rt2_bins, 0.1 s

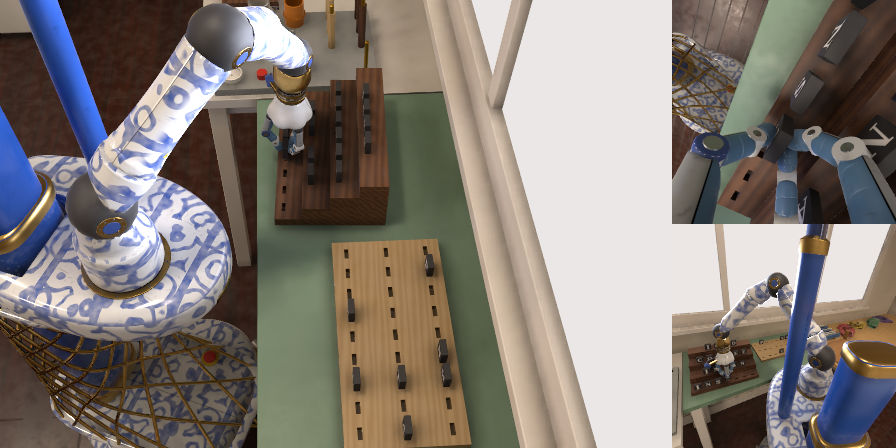R 206 415 62, -8 -3 -100, 94 33 -9, 7, tips 0 -16 147, 7 7 144, -6 7 144. Base. Camera 638 -535 1218, -19 55 -81, 94 33 1

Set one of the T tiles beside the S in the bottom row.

0 128 128 126 128 128 128 255 128 128 128 128 128 128 128 128 128 128 128 128
